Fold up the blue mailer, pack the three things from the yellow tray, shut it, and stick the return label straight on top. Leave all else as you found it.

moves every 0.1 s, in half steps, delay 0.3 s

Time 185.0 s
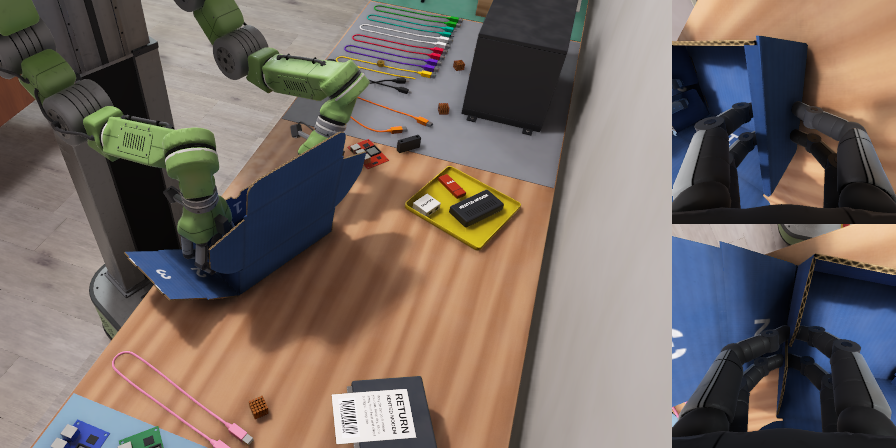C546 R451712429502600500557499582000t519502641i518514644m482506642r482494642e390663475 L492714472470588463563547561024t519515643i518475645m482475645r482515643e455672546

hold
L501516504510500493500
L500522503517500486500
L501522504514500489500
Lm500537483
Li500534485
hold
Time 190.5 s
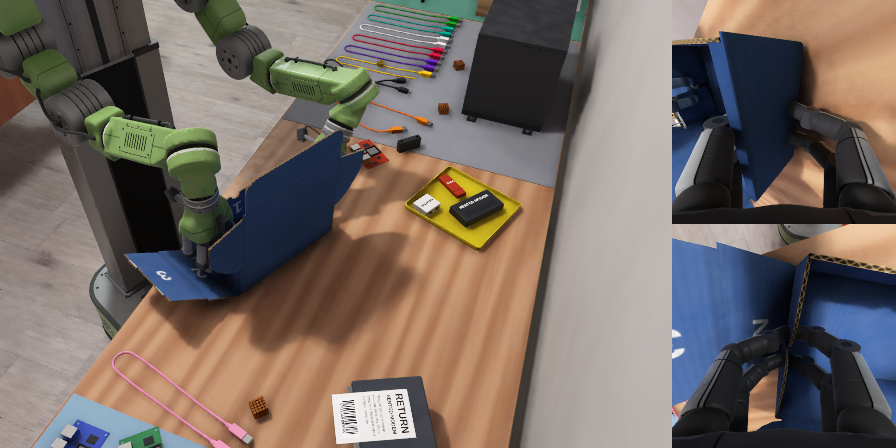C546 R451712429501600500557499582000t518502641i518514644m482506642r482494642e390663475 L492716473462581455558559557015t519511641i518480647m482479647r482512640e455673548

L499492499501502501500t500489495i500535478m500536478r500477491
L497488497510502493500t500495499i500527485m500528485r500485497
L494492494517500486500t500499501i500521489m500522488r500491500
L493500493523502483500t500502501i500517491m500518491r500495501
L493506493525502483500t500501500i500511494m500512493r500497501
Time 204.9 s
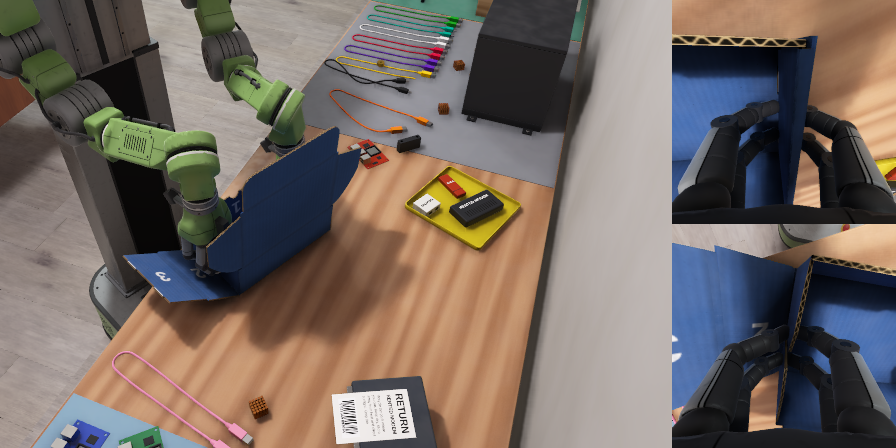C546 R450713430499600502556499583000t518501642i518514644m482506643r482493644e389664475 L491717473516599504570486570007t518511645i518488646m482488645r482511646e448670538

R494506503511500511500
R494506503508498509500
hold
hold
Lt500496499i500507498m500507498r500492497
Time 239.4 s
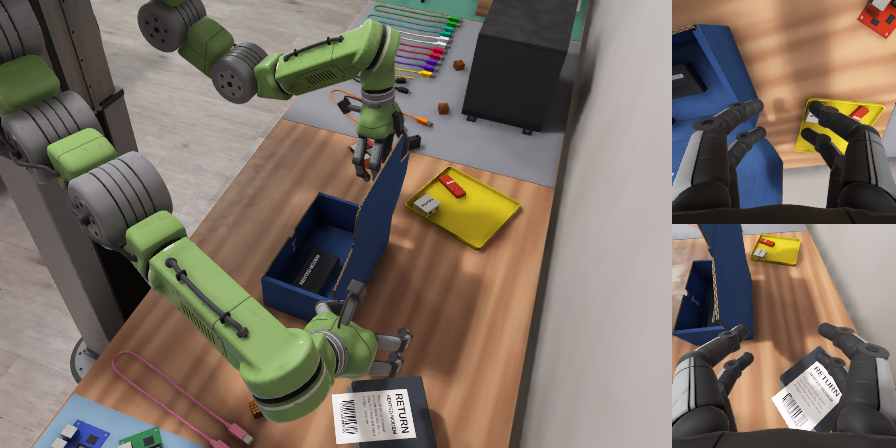C546 R518678369540565564586496450078t519453646i518547647m482547647r482453647e438629383 L532692475514598487562501578047t518533647i518470647m482471647r482530647e459663512

L599524533498520496500
L604530516501518497500m500494501
L599530507501518497500r500502500
L585524505501514497500
L548512503500508496500
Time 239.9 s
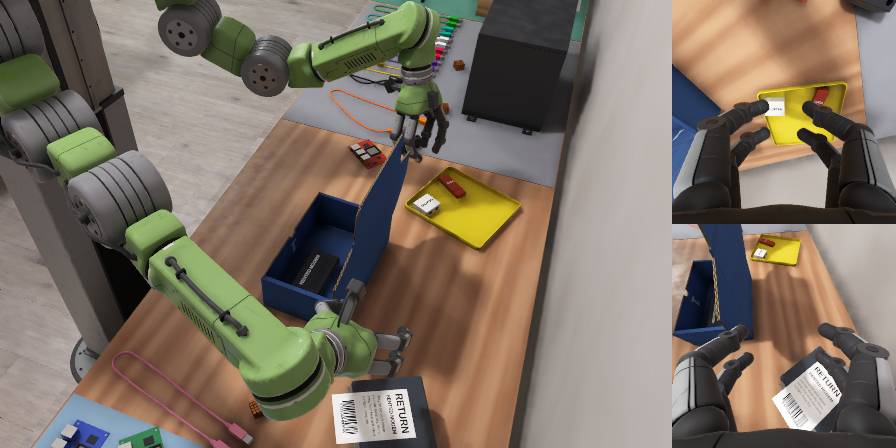C546 R518678369540565564586496450078t519453646i518547647m482547647r482453647e438629383 L554695492515597479579502561038t518528647i518474646m482474647r482526647e474662518

L513502500
L496498497501500497500
hold
hold
hold
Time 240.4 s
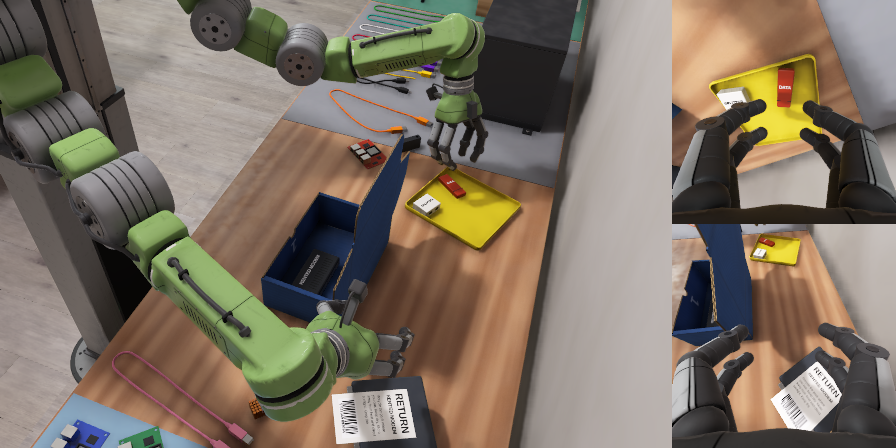C546 R519678369540565564586496450078t519453646i518547647m482547647r482453647e438629383 L572701494513596477585501553040t518528647i518472647m482472647r482528647e488655518

hold
hold
L497498499
hold
hold
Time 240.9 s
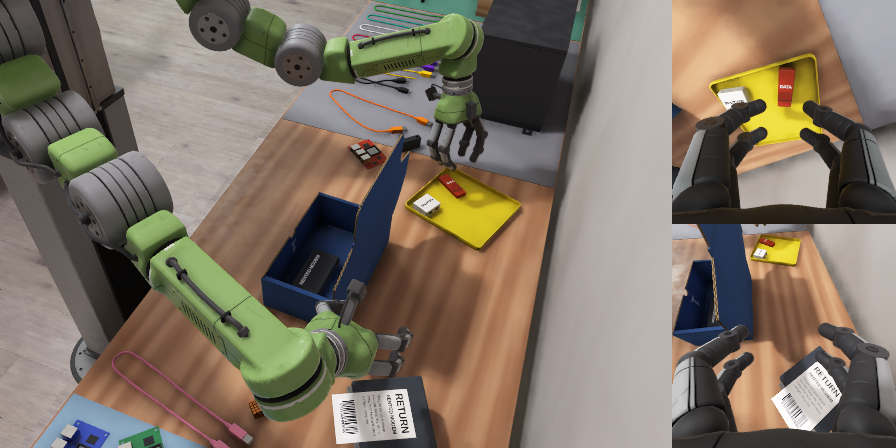C546 R518678369540565564586496450078t519453646i518547647m482547647r482453647e438629383 L572700493514597478585500553040t518528647i518472647m482472647r482528647e488656517

hold
L502526495500502500500
L506550490500506500500
L506558490500506500500
L506552490499504498500
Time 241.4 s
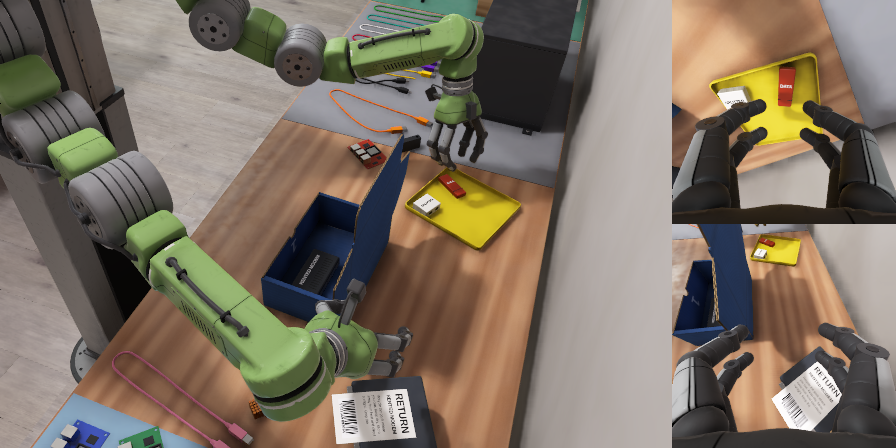C546 R518678369540565564586496450078t519453646i518547647m482547647r482453647e438629383 L572701493514597478585500553040t518528647i518472647m482472647r482528647e488656517

L504548489
L503538492
L500520496
L497506499
hold
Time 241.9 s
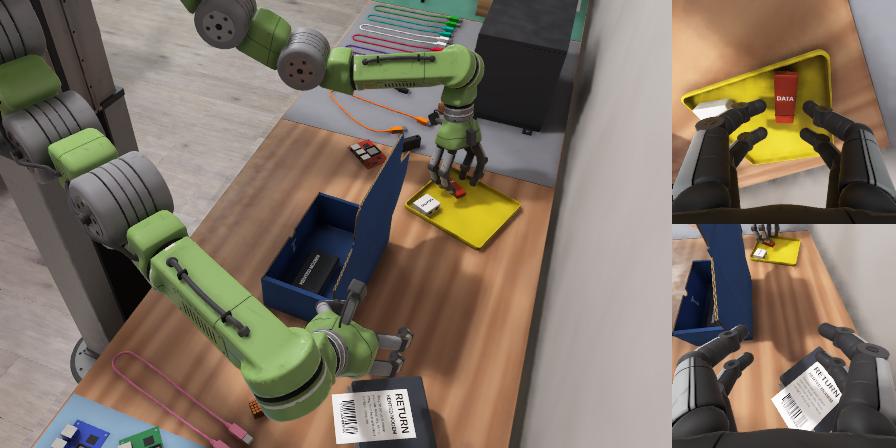C546 R518678369540565564586496450078t519453646i518547647m482547647r482453647e438629383 L574715490512597477587500549040t518528647i518472647m482472647r482528647e489657516

hold
Li500499500
hold
Lt500496500i500503500m500503500r500497500
Lt500494500i500505500m500505500r500495500
L498498501t500494500
Lt500494500i500505500m500505500r500495500
Lt500494500i500505500m500505500r500495500
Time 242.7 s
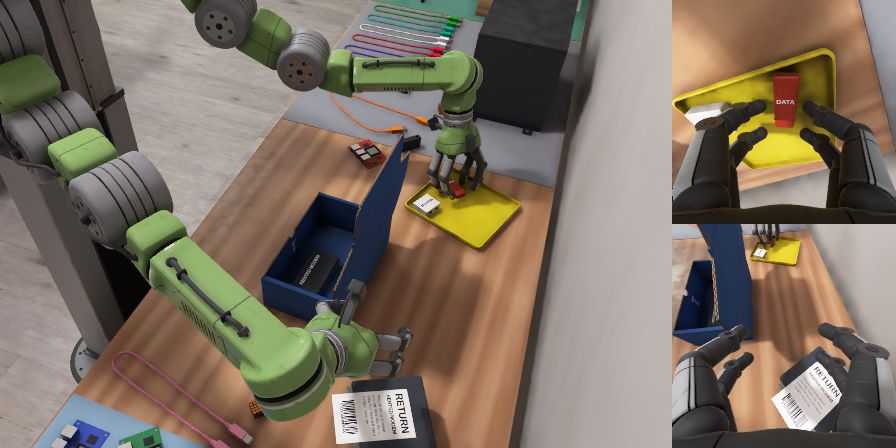C546 R518678369540565564586496450078t519453646i518547647m482547647r482453647e438629383 L574717490513596477587500550037t518526647i518473647m482473647r482527647e489657516

Lt500494500i500505500m500505500r500495500
Lt500494500i500505500m500505500r500495500
L496498502t500499499i500500499m500505500r500495500
Li500500499m500505500r500495500
Lm500505500r500495500
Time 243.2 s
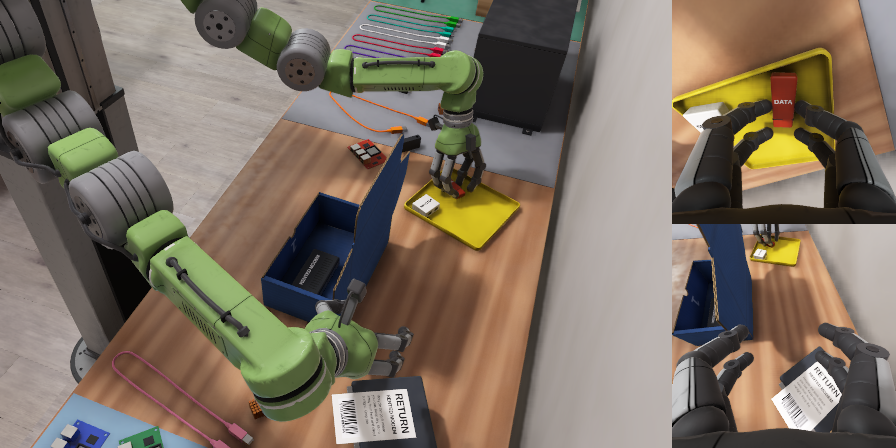C546 R518678369540565564586496450078t519453646i518547647m482547647r482453647e438629383 L574717490513596477587500550023t518518647i518479647m482480647r482520647e489657516

Lm500505500r500495500
Lm500505500r500495500
Lt500494498i500508498m500509497r500492497
Lt500484493i500523491m500523488r500478488
Lt500475488i500535482m500535478r500466478
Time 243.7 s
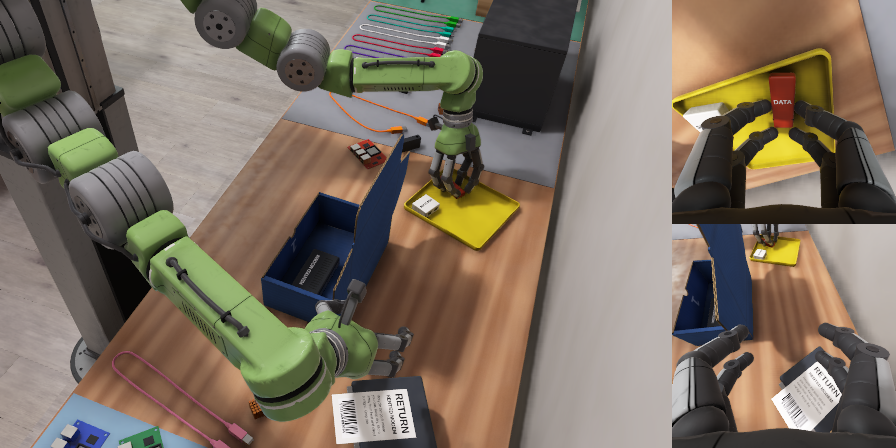C546 R518678369540565564586496450078t519453646i518547647m482547647r482453647e438629383 L574717490513596477587500550024t518518647i518478646m482486647r482514647e489657516

Lt500474487i500536481m500538476r500463476
Lm500538475
hold
hold
hold
